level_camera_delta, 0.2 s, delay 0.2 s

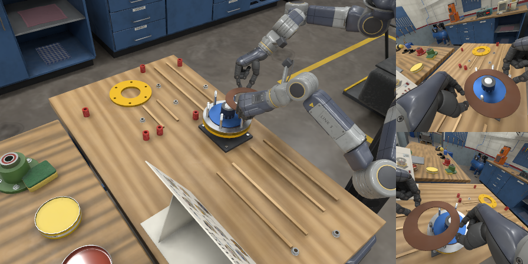R 194 691 959, -4 93 -36, -100 -3 3, 5, tips 14 32 124, 15 62 125, 7 43 74, -10 40 66, -20 35 60. L 186 690 808, 0 93 37, 100 3 -8, 6, tips 14 -32 124, 15 -62 126, 6 -44 74, -10 -40 66, -19 -34 61. Base. Camera 896, 3 70 72, 100 -4 0

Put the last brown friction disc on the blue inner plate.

R442513533498479500499t502500500i500500500m500500500r500500500l500500500 L467514542501481501499t500500500i500501500m500500500r500500500l501500500 B500500500
